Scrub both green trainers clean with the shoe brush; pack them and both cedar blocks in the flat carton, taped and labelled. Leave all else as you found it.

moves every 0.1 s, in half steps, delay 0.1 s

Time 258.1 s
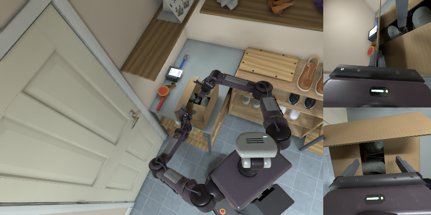C561 R496838436464592513545505589110e586764390 L465834415490542590558576471003e432772293

R530414484
R533416480500500500500
R540422476502500504500
R551436473507500508500
R563456466510500515500
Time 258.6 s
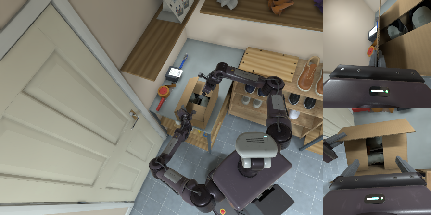C561 R505815431463592514545505589110e598756390 L465834415490542590558576471003e432772293

R572476461513500520500
R574494460516500521500
R559520466515500519500
R535552477510500515500
R510570490507500508500
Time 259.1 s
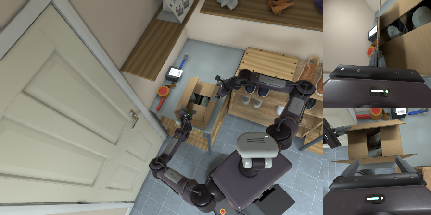C561 R524811422448582526545501589110e629754376 L465834415490542590558576471003e432772293

R493570499
R488556502501500502500
R490538503
R494518501
R493504499
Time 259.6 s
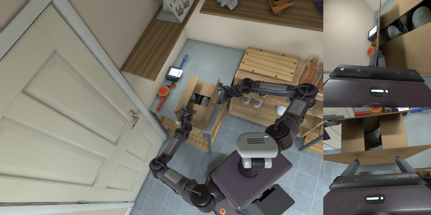C561 R524827422445579528545500589110e631757375 L465834415490542590558576471003e432772293

R488498502
R480496509
R471498513
R466502514
R465508514500500500500
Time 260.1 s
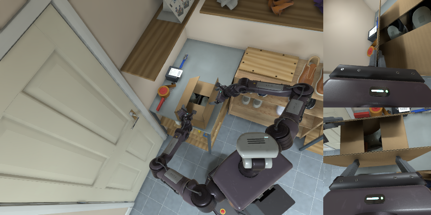C561 R519828424445579528545500589110e627760377 L465834415490542590558576471003e432772293

R463510515
R463514515
R463520515
R467524515e461514516
R471526513
